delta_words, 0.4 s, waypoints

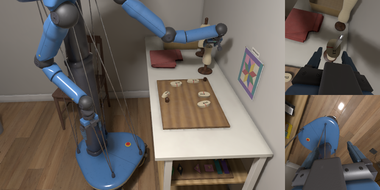R -322 951 956, 0 100 0, -70 0 -72, 94. L 457 649 1502, -3 72 69, 100 0 5, 66. Base. Camera 1683, -1 58 81, 100 3 0

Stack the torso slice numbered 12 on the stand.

R right 0 L left 44 down 2 near 19 tipnear 8 cw 20 tipleft 2 open 4 B500500500
